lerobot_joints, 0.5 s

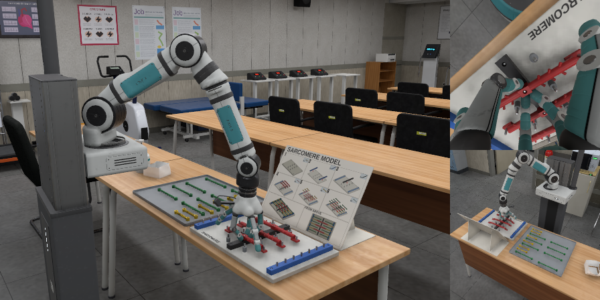R joints 41 50 108 4 25 -48, 421 -302 767, -2 5 -100, 100 8 -2, 18, tips 0 -18 145, 110 -36 130, 10 15 144, -8 13 144, -111 -36 130. Torso joints 712. Base. Camera -332 -1441 1404, 50 83 -24, 86 -51 -1
{"j1.pos": 40.7, "j2.pos": 49.5, "j3.pos": 108.4, "j4.pos": 3.6, "j5.pos": 24.8, "j6.pos": -48.5, "grip.pos": 11, "thumb_x.pos": 0.0, "thumb_y.pos": -17.9, "thumb_z.pos": 144.6, "index_x.pos": 110.4, "index_y.pos": -35.6, "index_z.pos": 130.1, "middle_x.pos": 9.5, "middle_y.pos": 14.7, "middle_z.pos": 144.2, "ring_x.pos": -8.1, "ring_y.pos": 13.2, "ring_z.pos": 144.1, "little_x.pos": -111.2, "little_y.pos": -36.4, "little_z.pos": 130.0, "t1.pos": 711.9, "forward.pos": 0.0, "left.pos": 0.0, "turn_left.pos": 0.0}

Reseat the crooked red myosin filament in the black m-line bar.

{"j1.pos": 40.7, "j2.pos": 49.7, "j3.pos": 108.4, "j4.pos": 3.7, "j5.pos": 24.8, "j6.pos": -48.6, "grip.pos": 17, "thumb_x.pos": 0.0, "thumb_y.pos": -22.8, "thumb_z.pos": 146.2, "index_x.pos": 112.4, "index_y.pos": -36.6, "index_z.pos": 129.1, "middle_x.pos": 12.8, "middle_y.pos": 18.0, "middle_z.pos": 146.2, "ring_x.pos": -13.9, "ring_y.pos": 18.9, "ring_z.pos": 146.8, "little_x.pos": -113.2, "little_y.pos": -36.4, "little_z.pos": 129.0, "t1.pos": 711.9, "forward.pos": -0.1, "left.pos": -0.1, "turn_left.pos": 0.0}
